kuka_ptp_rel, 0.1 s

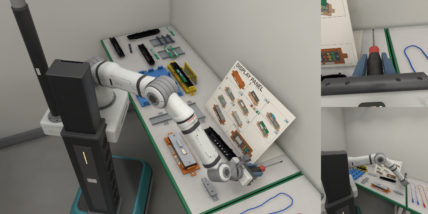R joints 121 70 67 89 52 50, -182 -742 69, 46 -76 -46, -85 -52 1, 32. Torso joints 543. Base. Camera -924 -444 1127, 70 10 -70, 15 -99 0

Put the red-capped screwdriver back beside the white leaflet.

PTP_REL {A1 0.03, A2 1.51, A3 -1.30, A4 -0.32, A5 0.11, A6 0.40}
GRIP(0.0)
